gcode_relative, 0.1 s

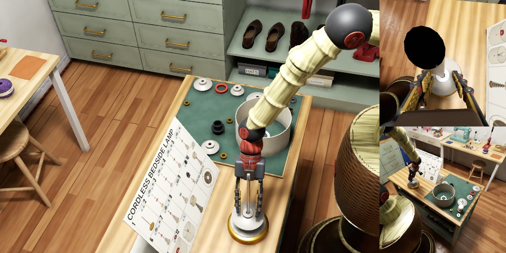R 479 237 113, -2 43 -90, 100 5 0, 47. Base. Camera 385 994 1383, 21 -63 -75, -97 -21 -9

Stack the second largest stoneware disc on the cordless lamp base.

G91 G1 X3.9 Y-19.4 Z5.5 A0.0 B0.0 C0.7 S47.2
